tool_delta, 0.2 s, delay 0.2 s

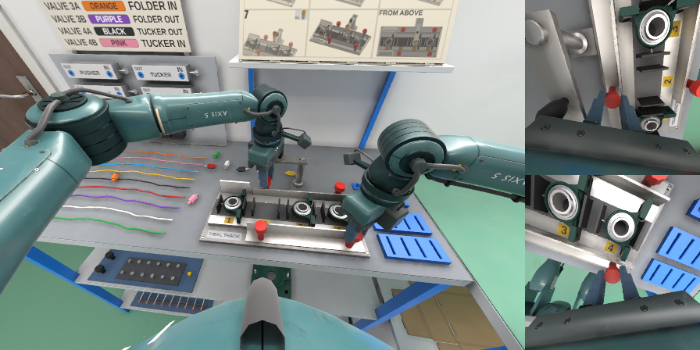R 194 345 211, 0 100 0, 88 0 47, 26. L 12 345 376, 0 100 0, -45 0 -90, 26. Base. Head 0 41. Camera 412, 0 66 75, 100 0 0

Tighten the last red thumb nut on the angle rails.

R500500500500500603474 L500500500500500602474 B500500500
